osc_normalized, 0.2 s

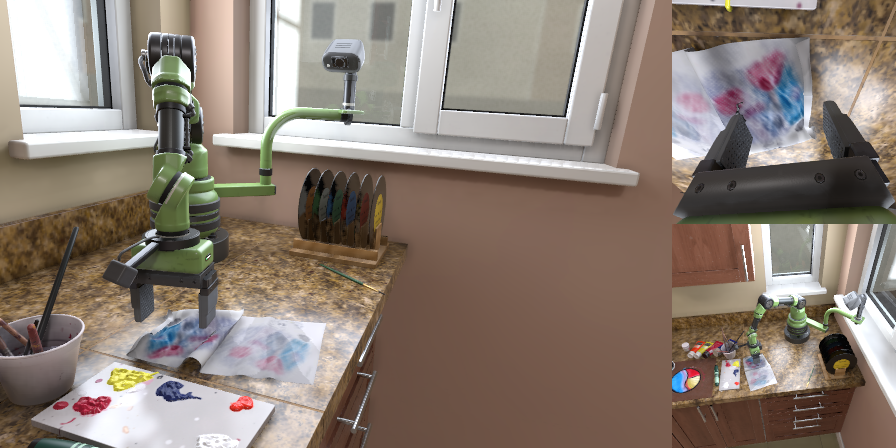R 342 -73 37, 0 0 -100, -54 -84 0, 81. Camera 934 -152 332, -84 47 -26, 47 88 6

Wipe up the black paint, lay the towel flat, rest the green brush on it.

[0.090, 0.142, -0.001, 0.000, 0.000, 0.000, -0.47]
